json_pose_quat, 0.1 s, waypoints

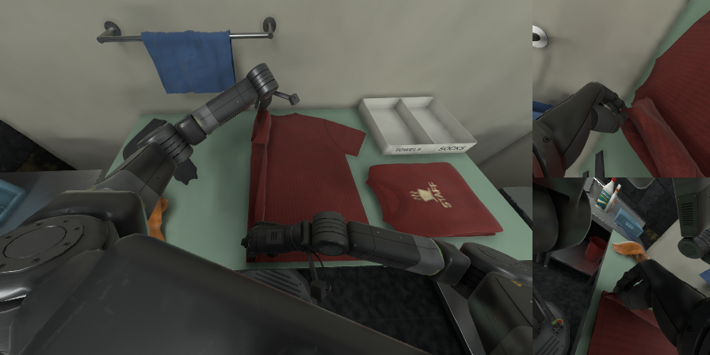R 159 96 58, -12 30 -94, -23 92 32, 0, tips 14 50 120, 22 50 124, 3 56 125, -13 49 121, -28 51 109. L 648 255 143, 9 29 -95, -99 -9 -12, 0, tips 17 -47 121, 21 -59 126, 4 -55 125, -12 -51 122, -28 -53 109. Base. Head 20 54. Camera 78 26 578, 52 20 -83, 34 -94 -1
{"right": {"position": [0.159, 0.096, 0.058], "rotation": [0.041, 0.126, -0.978, -0.161], "gripper": 0.000, "thumb": [0.014, 0.050, 0.120], "index": [0.022, 0.050, 0.124], "middle": [0.003, 0.056, 0.125], "ring": [-0.013, 0.049, 0.121], "little": [-0.028, 0.051, 0.109]}, "left": {"position": [0.648, 0.255, 0.143], "rotation": [0.139, -0.735, 0.661, 0.065], "gripper": 0.000, "thumb": [0.017, -0.047, 0.121], "index": [0.021, -0.059, 0.126], "middle": [0.004, -0.055, 0.125], "ring": [-0.012, -0.051, 0.122], "little": [-0.028, -0.053, 0.109]}, "base": [0.000, 0.000, 0.000], "head": [0.349, 0.947]}

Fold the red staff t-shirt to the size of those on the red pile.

{"right": {"position": [0.165, 0.081, 0.046], "rotation": [0.053, 0.137, -0.969, -0.200], "thumb": [0.018, 0.066, 0.111], "index": [0.020, 0.039, 0.119], "middle": [0.004, 0.048, 0.121], "little": [-0.027, 0.052, 0.109]}, "left": {"position": [0.668, 0.199, 0.093], "rotation": [0.147, -0.730, 0.663, 0.069], "thumb": [0.019, -0.065, 0.112], "index": [0.020, -0.041, 0.119], "middle": [0.005, -0.048, 0.121], "ring": [-0.012, -0.050, 0.122]}, "base": [0.000, 0.000, -0.001], "head": [0.348, 0.947]}
